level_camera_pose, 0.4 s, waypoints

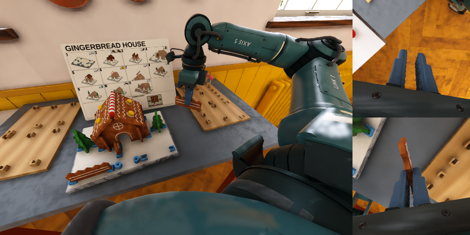R 44 247 357, -4 100 0, 39 1 92, 7. L -500 72 -22, -1 100 0, 79 0 -61, 15. Base. Head -32 43. Camera 364, 0 68 73, 100 0 0
R511562339496600500539501592007 L375518244499600500579500439015 B500500500 E500500

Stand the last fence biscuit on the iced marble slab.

R496558318495600498496502600008
